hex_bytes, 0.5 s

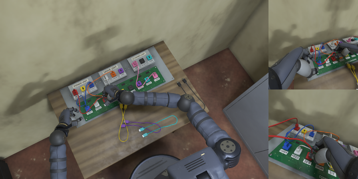R -128 1429 481, -32 93 -15, -47 -3 88, 0, tips 18 41 124, 20 56 125, 7 44 66, -10 41 59, -22 40 54. L -258 1332 354, 49 83 27, 47 1 -88, 14, tips 15 -27 124, 15 -67 125, 7 -44 74, -10 -40 66, -21 -39 59. Base. Camera 1489, 2 94 35, 100 -3 0

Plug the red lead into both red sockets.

800800800800800800FFF80583A7D88077C07DA8007FC7DA80580A7E87FD80D7F5800800800800800800DBE800800800800800800800800800800800800800800800800800800
